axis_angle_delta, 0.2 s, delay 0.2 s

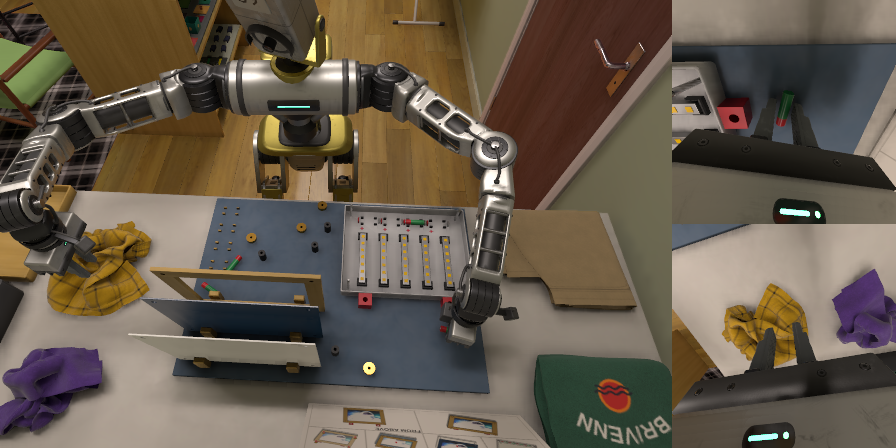R 459 -420 991, 0 1 -100, 100 -6 0, 24. L 550 360 826, 0 0 -100, 96 -29 0, 23. Base. Camera 807 95 1726, -52 0 -86, 0 100 0

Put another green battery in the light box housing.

right position: 0.0 0.0 0.0
left position: 0.0 0.0 0.0; gripper: 0.0
base: 0.0 0.0 0.0
